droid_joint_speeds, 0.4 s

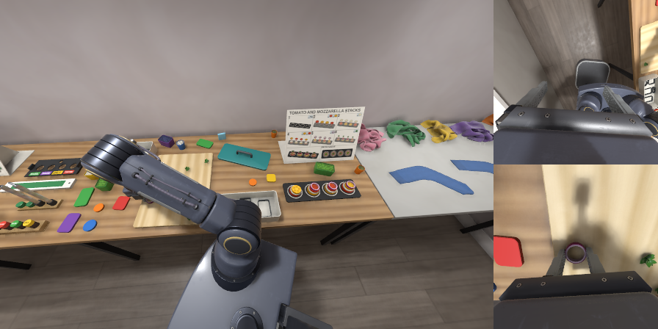R joints -13 62 -35 77 15 44 47, 563 -252 790, 0 0 -100, -89 -46 0, 40. L joints 68 -14 65 81 -8 103 -5, 335 271 1249, 0 0 -100, 0 -100 0, 110. Torso joints 516. Base. Head -70 52. Camera -2 -70 1523, 21 -58 -79, -94 -34 0

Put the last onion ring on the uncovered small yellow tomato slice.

[-0.10, -0.20, -0.12, 0.16, 0.02, 0.08, -0.08, 0.65, 0.00, 0.00, -0.01, 0.01, 0.00, 0.00, 0.00, 0.00, 0.001, 0.000, 0.000, 0.000, 0.00, 0.00]
